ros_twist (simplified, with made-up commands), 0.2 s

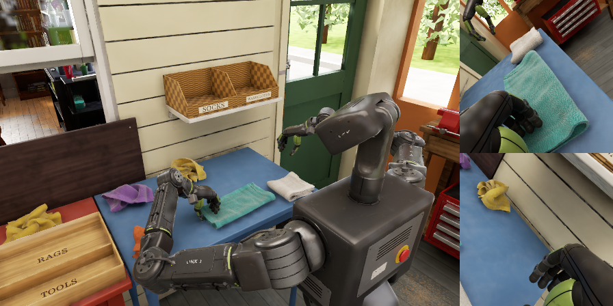R 563 -287 925, 18 9 -98, 89 41 20, 30, tips 15 24 125, 21 69 125, 4 70 125, -13 70 122, -28 72 109. L 498 136 826, 2 -10 -99, -5 99 -10, 38, tips 15 -20 124, 21 -73 125, 4 -73 125, -12 -74 121, -27 -75 109. Base. Camera -296 553 1536, 74 -48 -46, -55 -83 -2

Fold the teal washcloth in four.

right_twist: {linear: {x: 0.000, y: 0.000, z: 0.000}, angular: {x: 0.00, y: 0.00, z: 0.00}}
right_gripper: {position: 0.030}
right_thumb: {thumb_x: 0.000, thumb_y: 0.000, thumb_z: 0.000}
right_index: {index_x: 0.000, index_y: 0.000, index_z: 0.000}
right_middle: {middle_x: 0.000, middle_y: 0.000, middle_z: 0.000}
right_ring: {ring_x: 0.000, ring_y: 0.000, ring_z: 0.000}
right_little: {little_x: 0.000, little_y: 0.000, little_z: 0.000}
left_twist: {linear: {x: 0.000, y: -0.003, z: -0.005}, angular: {x: 0.00, y: 0.00, z: 0.00}}
left_gripper: {position: 0.038}
left_thumb: {thumb_x: 0.000, thumb_y: 0.000, thumb_z: 0.000}
left_index: {index_x: 0.000, index_y: 0.000, index_z: 0.000}
left_middle: {middle_x: 0.000, middle_y: 0.000, middle_z: 0.000}
left_ring: {ring_x: 0.000, ring_y: 0.000, ring_z: 0.000}
left_little: {little_x: 0.000, little_y: 0.000, little_z: 0.000}
cmd_vel: {linear: {x: 0.000, y: 0.000}, angular: {z: 0.00}}
